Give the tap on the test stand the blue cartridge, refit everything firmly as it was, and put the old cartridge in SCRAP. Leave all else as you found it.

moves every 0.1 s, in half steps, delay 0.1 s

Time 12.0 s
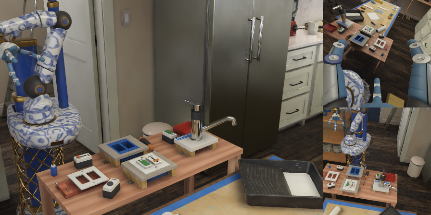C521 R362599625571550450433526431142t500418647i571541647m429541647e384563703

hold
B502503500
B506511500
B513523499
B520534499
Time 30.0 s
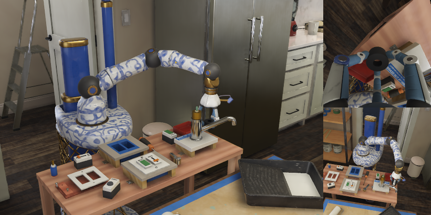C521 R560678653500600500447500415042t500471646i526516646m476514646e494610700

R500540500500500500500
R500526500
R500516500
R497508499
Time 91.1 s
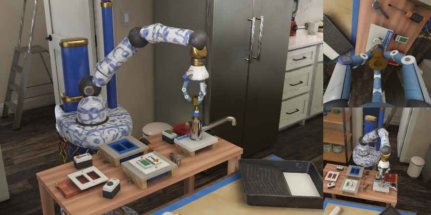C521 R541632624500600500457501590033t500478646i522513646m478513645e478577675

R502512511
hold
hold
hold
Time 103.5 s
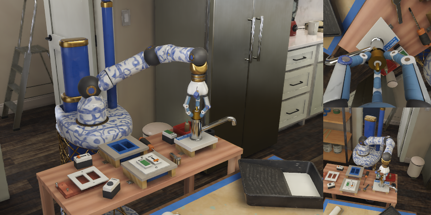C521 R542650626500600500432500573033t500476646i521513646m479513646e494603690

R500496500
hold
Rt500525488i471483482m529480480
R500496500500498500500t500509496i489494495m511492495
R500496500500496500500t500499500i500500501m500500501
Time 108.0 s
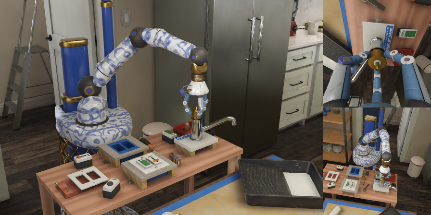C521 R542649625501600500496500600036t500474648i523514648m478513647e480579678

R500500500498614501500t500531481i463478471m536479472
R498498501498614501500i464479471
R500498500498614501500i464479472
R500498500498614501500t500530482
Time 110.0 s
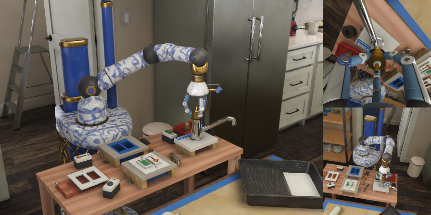C521 R542650626500600500417500444033t500475645i521513645m479512645e493600689

R502496499500614500500e502502499
R502496499499614503500e498496497
R502496499499614503500
R501496497500614500500
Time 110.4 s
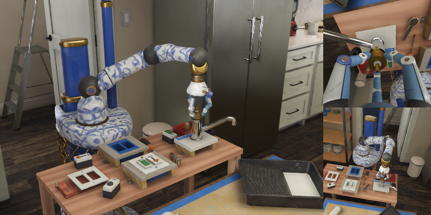C521 R542650626500600500406500534033t500476645i521513646m479512645e493601689

R501496497500606500500
R502496499500568500500
hold
R499494498500504500500
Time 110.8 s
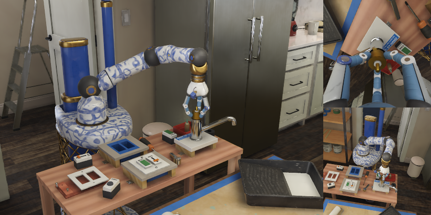C521 R542650626500600500434500576033t500476645i522513646m480513645e494603690

hold
Rt500523489i472482482m527483482
R499494498500498500500t500508497i489493496m510494496
R501494497500496500500t500499500i500500501m500501500
R501496497500492500500t500499500i501500500m499501500
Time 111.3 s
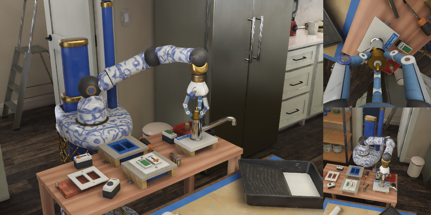C521 R542650626500600500434500575036t500475646i523514647m478514646e494603689

R500496500499484498500t500498499i501500499m499500499
R500498500499448498500t500498500i501500499m499500500
R498498501502410499500t500497500i503500499m498501499
R499500498502390499500
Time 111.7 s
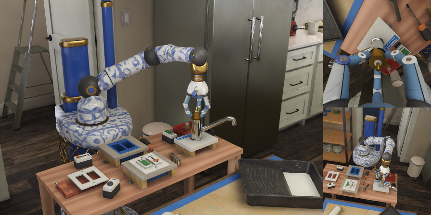C521 R542649626500600500412500547041t500472645i525515646m476514646e493601689

R499500498502388499500
R500500500500386500500t500498500i501501500m498501500
R500500500499388498500t500498501m498501501
R498498501501388497500t500498501i501501501m498501501
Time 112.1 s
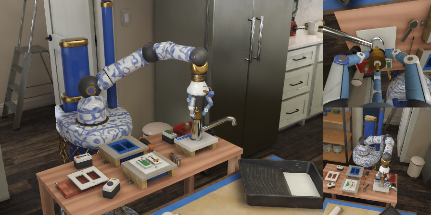C521 R542650626500600500403500476044t500470646i527515646m474515645e491596688

R498498501502388499500
R500500500502386499500t500499500
R500500500501386497500t500499500m499500500
R498500501501388497500
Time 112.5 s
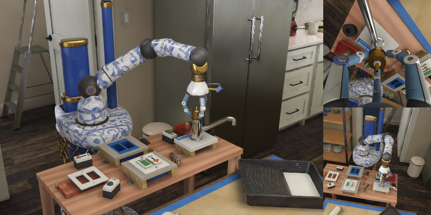C521 R542650626500600501452500412048t500468646i528516647m473516646e488591686

R498498501500388500500
R500500500500386500500
R500500500502386499500
R500498500502388499500
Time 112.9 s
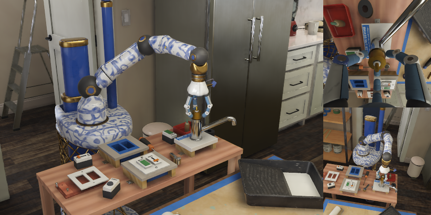C521 R542650626500600500532500405048t500468646i528516647m472516646e485587684

R500498500502388499500
R500500500501388497500
R498500501501388497500
R498498501502386499500
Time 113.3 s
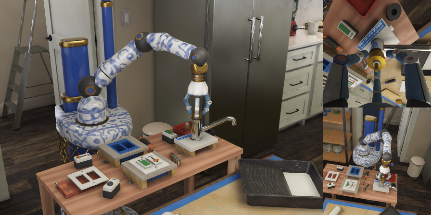C521 R542650626500600500591500458048t500468646i528516647m472516646e482583681

R500498500500386500500
R500500500500388500500
R500500500502388499500
R500500500502386499500e495494492
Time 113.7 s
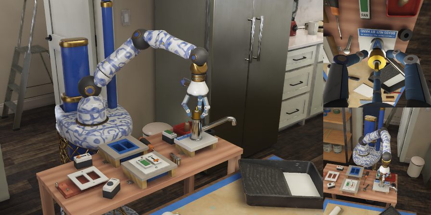C521 R542650626500600500592500539048t500468646i528516647m472516646e480579678

R499498498501388497500e498500501
R498500501502388499500
R500500500502388499500e500500500
R499498498501386497500
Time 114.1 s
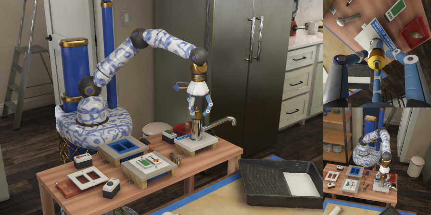C521 R542649626500600500534500594048t500468646i528516647m472516646e480579677

R501500502501386497500
R498500501500388500500
R499500498500396500500
R500498500502434499500
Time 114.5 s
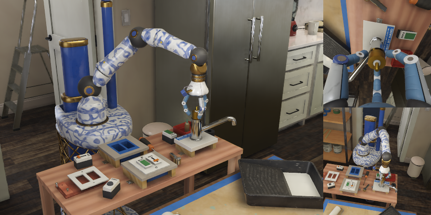C521 R542650626500600500454500589048t500468646i528516647m472516646e478577674

R500498500502474499500
hold
hold
R500500500500506500500t500502500i497498500m502499500
